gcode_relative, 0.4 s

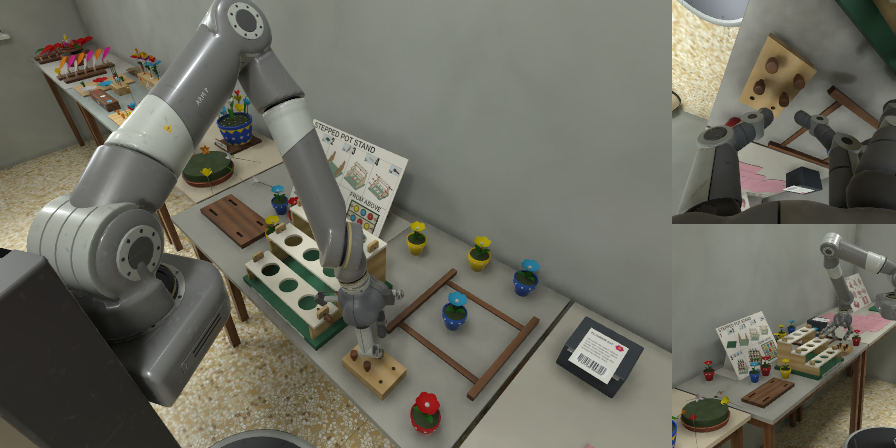R 314 -301 96, 1 -26 -97, 100 4 0, 28, tips 0 -27 176, 30 125 157, 0 25 178, -30 123 158. Base. Camera -200 -419 856, 72 28 -63, 31 -95 -6

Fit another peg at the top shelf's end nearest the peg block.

G91 G1 X-0.1 Y-0.4 Z-11.2 A0.0 B0.0 C0.0 S27.8
